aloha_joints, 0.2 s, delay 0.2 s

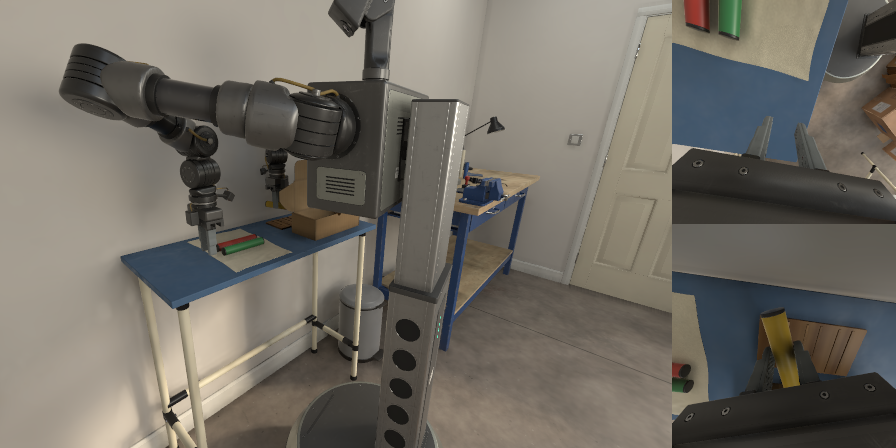R joints 97 30 -114 89 -70 6 142, 563 -262 83, 0 0 -100, 13 -99 0, 27. L joints 103 30 -122 124 -63 -4 75, 423 222 85, 0 0 -100, -97 26 0, 32. Torso joints 783. Base. Camera -257 770 431, 44 -84 -31, -88 -47 3
[1.800, 0.528, -2.132, 2.169, -1.093, -0.072, 1.304, 0.29, 1.686, 0.524, -1.982, 1.560, -1.221, 0.106, 2.478, 0.25, 0.783, 0.000, 0.000, 0.000]

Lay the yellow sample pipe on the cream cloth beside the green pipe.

[1.803, 0.529, -2.131, 2.172, -1.094, -0.070, 1.306, 0.29, 1.697, 0.324, -1.968, 1.517, -1.224, 0.141, 2.333, 0.15, 0.782, 0.000, 0.000, 0.000]
